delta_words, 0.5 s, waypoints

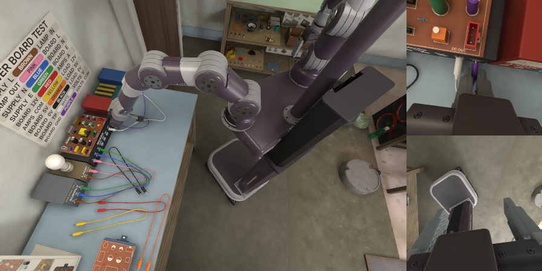R 532 646 798, 0 100 0, 97 0 24, 94. L -405 822 461, -48 87 10, 20 0 98, 11. Base. Camera 872, 3 90 44, 100 -4 0

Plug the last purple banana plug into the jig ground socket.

R left 1 L left 7 up 1 away 2 tipleft 1 close 11 B500500500
